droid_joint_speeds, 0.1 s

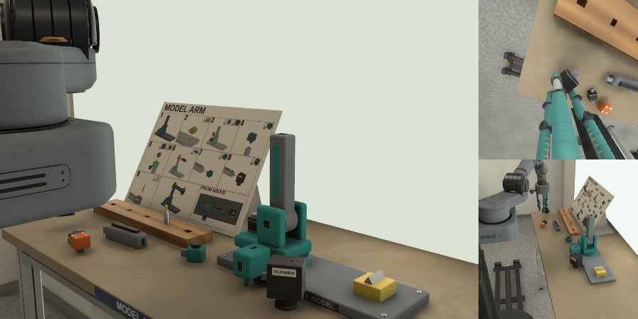R joints -44 -23 70 61 -15 56 -13, 363 553 57, 1 1 -100, 91 -42 0, 40. Torso joints 859. Base. Camera -136 -545 373, 69 70 -19, 71 -71 -1

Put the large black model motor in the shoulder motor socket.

[0.54, -0.51, -0.68, 1.22, 0.16, -0.67, -0.03, 0.71, 0.000, 0.000, 0.000, 0.00]
